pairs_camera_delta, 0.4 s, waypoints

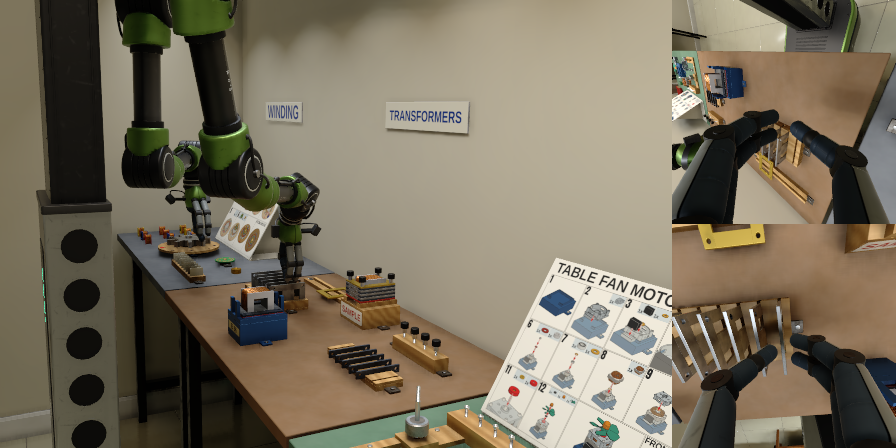R -122 131 1699, -1 99 17, 44 16 -88, 14, tips 0 -16 145, 12 15 147, -12 15 147. L -372 26 1831, 27 86 -44, -35 51 79, 13, tips 0 16 145, 12 -14 146, -12 -14 146. Base. Camera 1340, 2 -98 -17

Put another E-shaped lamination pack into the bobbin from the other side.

R: position x=-1 y=+24 z=+4 grip=+1 thumb thumb_x=+0 thumb_y=+0 thumb_z=+0 index index_x=+0 index_y=+0 index_z=+0 middle middle_x=+0 middle_y=+1 middle_z=+0 | L: position x=+0 y=+0 z=+0 grip=+1 thumb thumb_x=+0 thumb_y=-1 thumb_z=+0 index index_x=+0 index_y=+1 index_z=+0 middle middle_x=+0 middle_y=+0 middle_z=+0 | base forward=+0 left=+0 turn_left=+0.0
